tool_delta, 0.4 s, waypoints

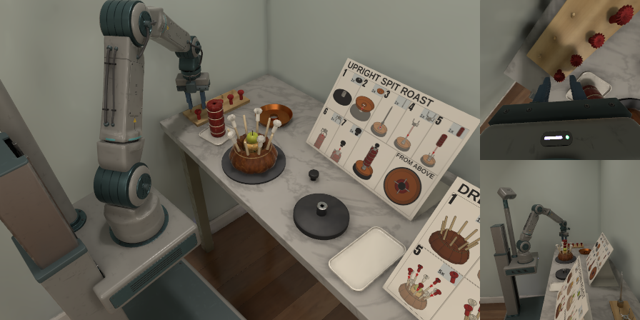R -204 712 1109, 0 100 -1, 100 -1 -7, 38. Base. Camera 786, -4 67 75, 100 7 0

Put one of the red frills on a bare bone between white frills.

R500500503500500500500 B500500500
